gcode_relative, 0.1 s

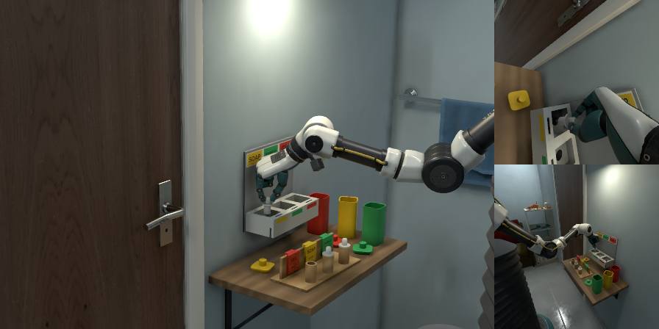R 636 -382 168, 14 -34 -93, 97 25 5, 2, tips 15 34 124, 16 57 126, 7 45 63, -10 42 56, -22 42 51. Base. Camera 523 1442 753, 9 -96 -26, -100 -9 1

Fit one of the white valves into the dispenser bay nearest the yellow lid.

G91 G1 X0.5 Y0.2 Z-3.1 A0.0 B0.4 C0.0 S0.0
